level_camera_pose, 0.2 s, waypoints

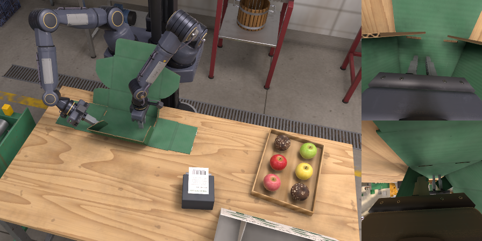R -341 1206 971, 82 53 -22, 25 0 97, 0. L -149 1231 999, 0 100 0, -25 0 -97, 20. Base. Camera 1246, 2 77 64, 100 -2 0
R415802493582553478525500597000 L463808500500600500475500403020 B500500500

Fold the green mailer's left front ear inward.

R402801499582553479525500597000 L463810500500600500475500403020
